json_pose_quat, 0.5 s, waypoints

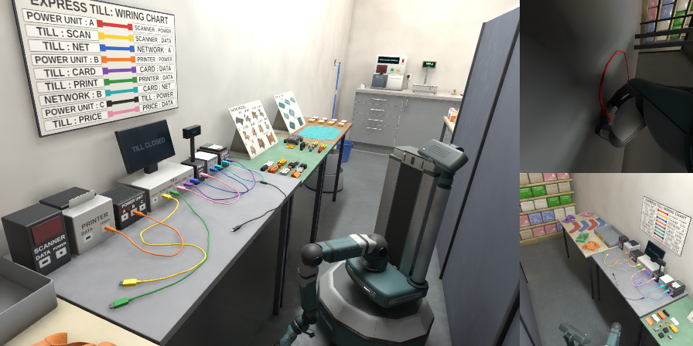R 534 -13 1, 44 -49 -75, 74 67 0, 1, tips 18 34 106, 19 56 108, 7 45 63. Base. Camera 1057 1011 1343, -34 -87 -36, -94 34 5
{"arm": {"position": [0.534, -0.013, 0.001], "rotation": [0.320, 0.382, 0.855, -0.144], "gripper": 0.001, "thumb": [0.018, 0.034, 0.106], "index": [0.019, 0.056, 0.108], "middle": [0.007, 0.045, 0.063]}, "base": [0.000, 0.000, 0.000]}

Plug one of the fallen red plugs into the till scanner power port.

{"arm": {"position": [0.535, -0.014, 0.020], "rotation": [0.321, 0.383, 0.854, -0.143], "gripper": 0.000, "thumb": [0.021, 0.060, 0.089], "index": [0.025, 0.032, 0.089], "middle": [0.007, 0.045, 0.062]}}
